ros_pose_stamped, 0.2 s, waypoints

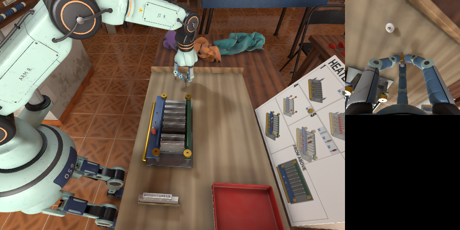R 500 384 65, 3 3 -100, 100 -1 3, 11, tips 0 -14 147, 11 6 147, -11 7 146. Base. Camera 488 -250 566, -6 63 -77, 100 5 -3
pose: {position: {x: 0.5000, y: 0.3836, z: 0.0651}, orientation: {x: 0.710, y: 0.704, z: 0.022, w: 0.001}}
gripper: {position: 0.0105}
thumb: {thumb_x: 0.0000, thumb_y: -0.0136, thumb_z: 0.1466}
index: {index_x: 0.0113, index_y: 0.0063, index_z: 0.1471}
middle: {middle_x: -0.0113, middle_y: 0.0069, middle_z: 0.1465}
base: {forward: 0.0000, left: 0.0000, turn_left: 0.000}

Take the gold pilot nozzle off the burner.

pose: {position: {x: 0.5000, y: 0.3836, z: 0.0647}, orientation: {x: 0.710, y: 0.704, z: 0.022, w: 0.001}}
gripper: {position: 0.0144}
thumb: {thumb_x: 0.0000, thumb_y: -0.0157, thumb_z: 0.1465}
index: {index_x: 0.0134, index_y: 0.0074, index_z: 0.1472}
middle: {middle_x: -0.0133, middle_y: 0.0079, middle_z: 0.1465}
base: {forward: 0.0001, left: -0.0003, turn_left: 0.000}
